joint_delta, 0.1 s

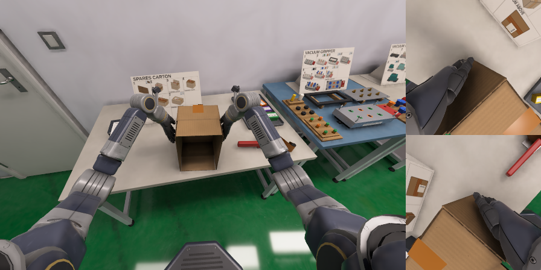R joints 19 53 -39 73 50 -90 114, 611 -57 948, 15 88 -45, 24 -48 -85, 28, tips 55 104 75, 26 141 100, 5 154 102, -18 145 97, -40 123 85. L joints 20 57 -45 71 56 -87 113, 614 49 948, 11 -89 -45, -26 -46 85, 30, tips 56 -104 75, 27 -144 97, 5 -154 102, -17 -145 97, -40 -123 85. Torso joints 565. Base. Head -3 47. Camera 115 -4 1426, 68 -4 -73, -5 -100 0

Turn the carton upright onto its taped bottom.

R541438468583457568484501t501500500i500502496m500499500r500500500l500500499 L538436479588442560488500t500500500i500501500m500500500r500500500l500500500 B500500500
